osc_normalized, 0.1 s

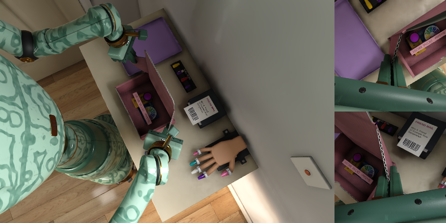R 457 -55 164, 34 57 -75, 86 -51 0, 2. L 387 217 179, 22 -13 -97, -50 -86 0, 2. Base. Camera 430 -154 897, 4 21 -98, 98 -22 0

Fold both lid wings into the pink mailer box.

[-0.023, 0.010, -0.006, -0.001, 0.000, -0.109, 1.00, -0.015, -0.020, -0.006, -0.001, -0.013, 0.114, 1.00, 0.000, 0.000, 0.000]
